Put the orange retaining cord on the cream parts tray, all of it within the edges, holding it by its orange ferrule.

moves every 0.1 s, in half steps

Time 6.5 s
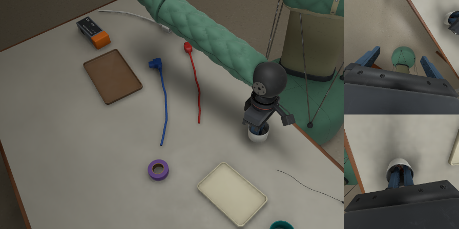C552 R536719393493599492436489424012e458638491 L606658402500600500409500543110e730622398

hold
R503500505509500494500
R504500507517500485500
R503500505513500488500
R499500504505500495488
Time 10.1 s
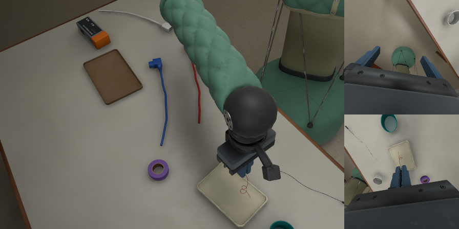C552 R519675342500600500418500442004e487624465 L606658402500600500409500542110e730622398

hold
R501498502
hold
hold
hold
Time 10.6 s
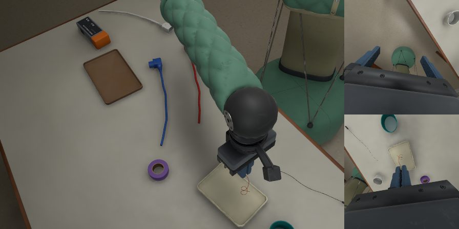C552 R519675341500600500418500442004e487624465 L606658402500600500409500542110e730622398

hold
R499496504
hold
hold
hold
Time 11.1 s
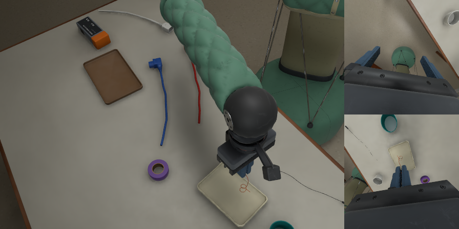C552 R519675341500600500418500442004e487624465 L606658402500600500409500543110e730622398

hold
hold
hold
hold
hold
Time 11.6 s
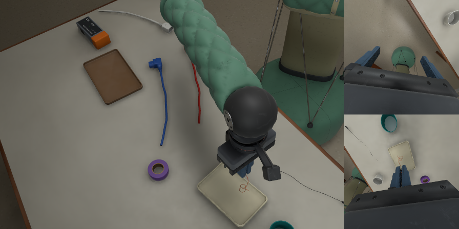C552 R519675341500600500418500442004e487624465 L606658402500600500409500543110e730622398

hold
hold
R499514502
R497534503
R493556504
